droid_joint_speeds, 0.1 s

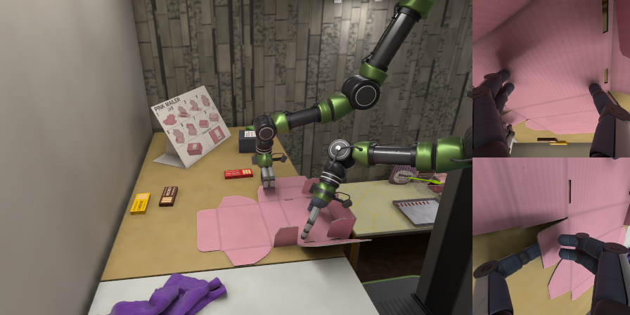R joints 5 20 58 -11 -77 -92, 579 -221 18, 1 50 -87, 2 87 50, 20, tips 0 -19 129, 12 18 130, -12 18 131. L joints -40 4 76 -43 -74 -65, 489 -21 19, 25 -18 -95, 52 85 -2, 121, tips 0 70 145, 12 -70 145, -12 -67 147. Torso joints 755. Base. Camera 809 766 643, -11 -90 -43, -99 14 -4

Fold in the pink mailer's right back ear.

[-0.06, -0.17, 0.43, 0.01, -0.15, 0.03, 0.84, 0.000, 0.000, 0.000, 0.000, 0.000, 0.000, 0.000, 0.000, 0.000, 0.00, 0.00, 0.00, 0.00, 0.00, 0.00, 0.06, 0.000, 0.000, 0.000, 0.000, 0.000, 0.000, 0.000, 0.000, 0.000, 0.000, 0.000, 0.000, 0.00]
